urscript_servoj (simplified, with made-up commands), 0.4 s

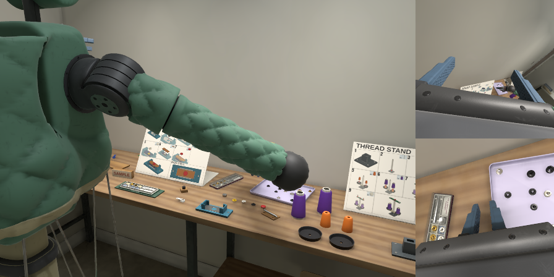R joints 40 53 -58 94 33 -55 -129, 861 -403 72, 59 -5 -81, -9 -100 -1, 20. L joints 38 79 -19 111 -58 33 -12, 759 457 679, 71 -69 -13, -63 -71 33, 110. Torso joints 824. Base. Camera -615 -808 711, 87 39 -29, 41 -91 -1
right: servoj([0.6912, 0.9166, -1.0082, 1.6460, 0.5807, -0.9663, -2.2487])
right: rq_move(208)
left: servoj([0.6656, 1.3813, -0.3246, 1.9431, -1.0139, 0.5827, -0.2024])
left: rq_move(0)
set_torso([0.824])
set_base([0.000, 0.000, 0.0000])

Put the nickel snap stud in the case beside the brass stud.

right: servoj([0.7704, 0.8259, -1.0114, 1.3908, 0.6298, -0.9051, -2.3407])
left: servoj([0.6629, 1.3835, -0.3223, 1.9448, -1.0110, 0.5813, -0.2038])
set_base([0.000, 0.000, -0.0003])
